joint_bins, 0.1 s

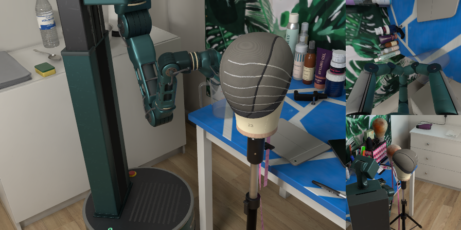R joints 53 19 142 75 -84 -165, 429 -80 224, 60 61 -52, -74 16 -65, 0, tips 0 -8 136, 6 4 136, -6 4 135. Torso joints 487. Camera 480 -1400 833, -17 84 -51, 98 16 -6

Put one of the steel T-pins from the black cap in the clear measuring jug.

117 137 127 130 112 130 0 128 128 128 128 128 128 128 128 128 128
